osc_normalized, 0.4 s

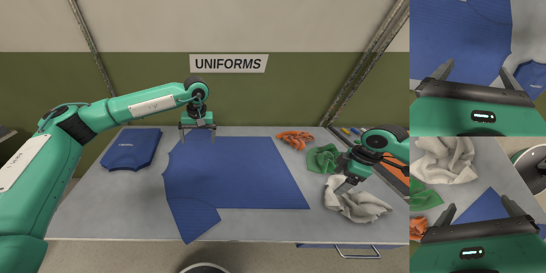R 432 -514 969, -3 2 -100, -80 60 3, 110. L 558 26 1064, 0 0 -100, 0 100 0, 110. Base. Head 0 40. Camera 140 -3 1435, 76 0 -64, 0 -100 0

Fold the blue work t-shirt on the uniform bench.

[0.088, 0.338, -0.302, 0.006, -0.025, 0.798, -1.00, 0.000, 0.000, 0.000, 0.000, 0.000, 0.000, -1.00, 0.000, 0.000, 0.000, 0.000, 0.000]
